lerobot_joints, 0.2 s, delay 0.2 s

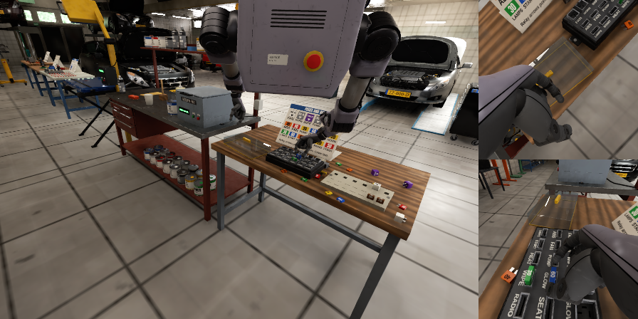R joints 27 3 54 49 -79 -44, 507 -147 88, -39 35 -85, 71 70 -3, 20, tips 14 22 124, 23 70 125, 5 44 68, -12 41 61, -27 39 55. L joints 55 -1 32 6 -90 -46, 598 259 217, -46 34 -82, -51 65 56, 24, tips 15 -20 124, 23 -73 125, 5 -44 74, -11 -40 66, -27 -38 59. Torso joints 664. Base. Camera -712 34 631, 88 13 -46, 16 -99 4
{"right_j1.pos": 27.4, "right_j2.pos": 3.4, "right_j3.pos": 53.8, "right_j4.pos": 49.3, "right_j5.pos": -78.5, "right_j6.pos": -43.9, "right_grip.pos": 21, "right_thumb_x.pos": 14.2, "right_thumb_y.pos": 22.2, "right_thumb_z.pos": 123.8, "right_index_x.pos": 22.6, "right_index_y.pos": 70.4, "right_index_z.pos": 125.4, "right_middle_x.pos": 5.0, "right_middle_y.pos": 43.9, "right_middle_z.pos": 68.5, "right_ring_x.pos": -11.5, "right_ring_y.pos": 41.2, "right_ring_z.pos": 61.1, "right_little_x.pos": -27.4, "right_little_y.pos": 38.8, "right_little_z.pos": 55.1, "left_j1.pos": 54.8, "left_j2.pos": -1.4, "left_j3.pos": 32.0, "left_j4.pos": 5.9, "left_j5.pos": -90.2, "left_j6.pos": -45.6, "left_grip.pos": 25, "left_thumb_x.pos": 14.5, "left_thumb_y.pos": -19.7, "left_thumb_z.pos": 124.0, "left_index_x.pos": 22.8, "left_index_y.pos": -72.7, "left_index_z.pos": 125.2, "left_middle_x.pos": 5.0, "left_middle_y.pos": -43.7, "left_middle_z.pos": 73.8, "left_ring_x.pos": -11.3, "left_ring_y.pos": -40.1, "left_ring_z.pos": 66.3, "left_little_x.pos": -27.1, "left_little_y.pos": -37.7, "left_little_z.pos": 59.5, "t1.pos": 664.1, "forward.pos": 0.0, "left.pos": 0.0, "turn_left.pos": 0.0}

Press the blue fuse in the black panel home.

{"right_j1.pos": 24.0, "right_j2.pos": 2.3, "right_j3.pos": 60.6, "right_j4.pos": 45.4, "right_j5.pos": -77.3, "right_j6.pos": -41.1, "right_grip.pos": 3, "right_thumb_x.pos": 15.0, "right_thumb_y.pos": 32.0, "right_thumb_z.pos": 124.3, "right_index_x.pos": 21.7, "right_index_y.pos": 60.7, "right_index_z.pos": 125.6, "right_middle_x.pos": 5.0, "right_middle_y.pos": 43.0, "right_middle_z.pos": 74.2, "right_ring_x.pos": -11.6, "right_ring_y.pos": 39.6, "right_ring_z.pos": 66.3, "right_little_x.pos": -27.5, "right_little_y.pos": 37.2, "right_little_z.pos": 59.5, "left_j1.pos": 54.7, "left_j2.pos": -1.4, "left_j3.pos": 32.0, "left_j4.pos": 5.9, "left_j5.pos": -90.2, "left_j6.pos": -45.6, "left_grip.pos": 25, "left_thumb_x.pos": 14.4, "left_thumb_y.pos": -19.5, "left_thumb_z.pos": 124.0, "left_index_x.pos": 22.6, "left_index_y.pos": -72.8, "left_index_z.pos": 125.2, "left_middle_x.pos": 5.0, "left_middle_y.pos": -43.5, "left_middle_z.pos": 74.5, "left_ring_x.pos": -11.3, "left_ring_y.pos": -39.9, "left_ring_z.pos": 66.8, "left_little_x.pos": -27.0, "left_little_y.pos": -37.7, "left_little_z.pos": 58.8, "t1.pos": 664.1, "forward.pos": 0.0, "left.pos": 0.0, "turn_left.pos": 0.0}
